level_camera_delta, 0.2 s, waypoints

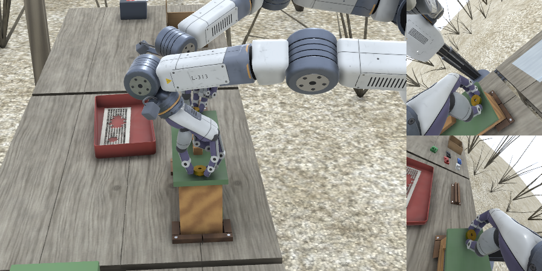R -30 685 1494, 0 100 0, 48 0 88, 18, tips 17 29 124, 25 64 126, 6 61 125, -10 43 56, -22 42 51. L -17 686 1203, -1 100 0, -100 -1 2, 19, tips 15 -29 124, 24 -62 126, 7 -64 125, -10 -43 56, -22 -42 51. Base. Camera 850, -1 45 89, 100 1 0

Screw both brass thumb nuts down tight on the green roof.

R499500500501515499485t505520494i497485495m500493497r500500500l500500501 L501499502500515499485t499481494i498509497m499508497r500500500l500500500 B500500500
